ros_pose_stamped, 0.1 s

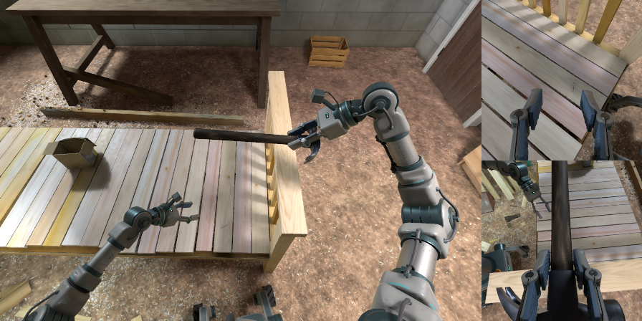R 523 -262 1045, 22 70 -68, 95 -30 0, 30. L 536 88 690, 26 -69 -68, -94 -35 -1, 50. Base. Head -13 54. Camera 152 -27 1528, 56 -12 -82, -22 -98 -1
right_pose: {position: {x: 0.5230, y: -0.2616, z: 1.0450}, orientation: {x: -0.739, y: -0.543, z: -0.322, w: 0.236}}
right_gripper: {position: 0.0305}
left_pose: {position: {x: 0.5362, y: 0.0880, z: 0.6897}, orientation: {x: 0.752, y: -0.523, z: 0.331, w: 0.227}}
left_gripper: {position: 0.0500}
base: {forward: 0.0000, left: 0.0000, turn_left: 0.000}
head: {pan: -0.221, tilt: 0.950}

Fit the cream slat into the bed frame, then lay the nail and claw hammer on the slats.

right_pose: {position: {x: 0.5226, y: -0.2585, z: 1.0476}, orientation: {x: -0.739, y: -0.543, z: -0.322, w: 0.234}}
right_gripper: {position: 0.0003}
left_pose: {position: {x: 0.5359, y: 0.0901, z: 0.6895}, orientation: {x: 0.751, y: -0.523, z: 0.332, w: 0.228}}
base: {forward: 0.0090, left: 0.0206, turn_left: 0.104}
head: {pan: -0.220, tilt: 0.950}
